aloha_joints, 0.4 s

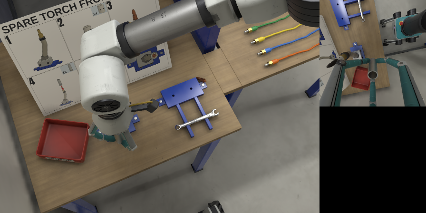R joints 89 3 -116 83 -87 64 119, 438 123 166, -1 0 -100, -76 65 0, 19, tips 0 -15 199, 12 9 199, -15 9 199. Torso joints 484. Camera 183 125 980, 34 -14 -93, -35 -94 1
[1.557, 0.060, -2.030, 1.441, -1.522, 1.114, 2.075, 0.11, 0.000, -0.015, 0.199, 0.012, 0.009, 0.199, -0.015, 0.009, 0.199, 0.484]

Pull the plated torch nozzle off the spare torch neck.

[1.348, -0.004, -2.113, 1.233, -1.624, 0.989, 2.016, 0.02, 0.000, 0.002, 0.193, -0.008, -0.004, 0.190, 0.006, -0.003, 0.190, 0.484]
